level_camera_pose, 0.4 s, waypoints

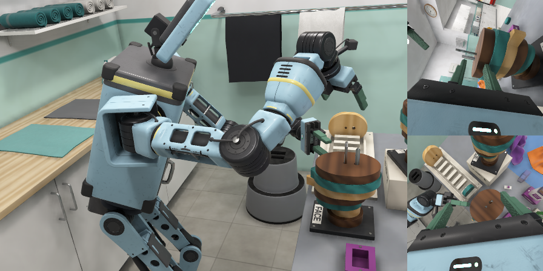R 345 388 998, 46 82 34, 58 0 -81, 110. L 323 567 1064, 27 0 -96, 0 100 0, 39. Base. Camera 765, -4 42 91, 99 10 0
R586597500546582534558500419110 L581642516527500404500600500039 B500500500

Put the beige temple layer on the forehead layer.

R586597499 L590646549529533410513592538039
